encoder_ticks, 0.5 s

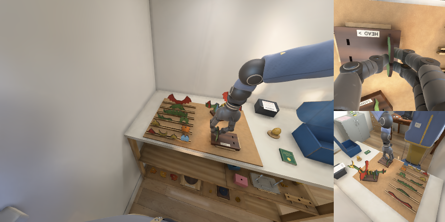R joints 125 34 -126 125 -58 15 86, 624 -141 77, 1 6 -100, -1 100 6, 0, tips 0 -10 176, 15 12 177, -15 12 177. Torso joints 574. Base. Camera 137 19 580, 73 23 -64, 29 -96 -1
3473,2432,611,3473,1384,2216,3030,0,0,-10,176,15,12,177,-15,12,177,574,0,0,2048

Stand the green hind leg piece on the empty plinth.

3466,2439,610,3472,1389,2211,3024,0,0,17,161,15,-11,166,-15,-11,166,574,0,0,2047
